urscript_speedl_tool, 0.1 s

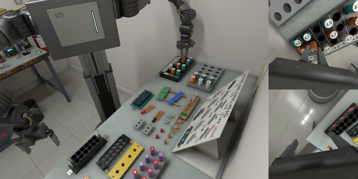R -460 570 353, 0 100 0, 97 0 25, 110. L 309 616 1077, 0 100 0, -99 0 -11, 25. Base. Camera 713, -7 64 76, 99 12 0

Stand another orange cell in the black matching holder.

speedl(in_tool([0.000, 0.000, 0.000, 0.00, 0.00, 0.00]), a=5) # right
rq_move(0) # right
speedl(in_tool([-0.001, 0.001, 0.070, 0.00, 0.00, 0.00]), a=5) # left
rq_move(255) # left
set_base([0.000, 0.000, 0.00])
